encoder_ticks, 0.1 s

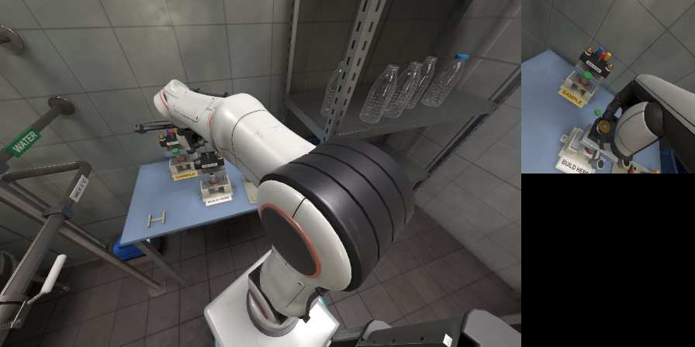R joints 2 -11 112 -31 52 15, 574 -48 1032, 0 0 -100, 92 -38 0, 16, tips 17 40 177, 26 92 178, 9 64 99, -14 59 89, -31 58 80. Torso joints 391. Base. Camera 3 103 1461, 54 -46 -70, -65 -76 0
2074,1927,3324,1692,2640,2221,16,17,40,177,26,92,178,9,64,99,-14,59,89,-31,58,80,391,0,0,2048

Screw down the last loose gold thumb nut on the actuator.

2074,1927,3324,1692,2640,2221,5,1,49,177,41,84,178,9,64,99,-14,59,89,-30,58,81,391,0,0,2048
